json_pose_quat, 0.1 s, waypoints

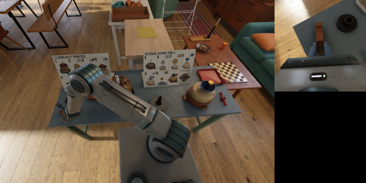R 374 600 32, 31 56 -77, 87 -49 0, 23. Base. Head -8 57. Camera -7 140 819, 54 -8 -84, -15 -99 0
{"arm": {"position": [0.374, 0.600, 0.032], "rotation": [0.171, -0.811, -0.477, -0.292], "gripper": 0.023}, "base": [0.000, 0.000, 0.000], "head": [-0.147, 0.989]}

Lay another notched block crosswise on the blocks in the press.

{"arm": {"position": [0.373, 0.590, 0.052], "rotation": [0.167, -0.812, -0.473, -0.297], "gripper": 0.000}, "base": [0.001, 0.000, -0.001], "head": [-0.141, 0.988]}
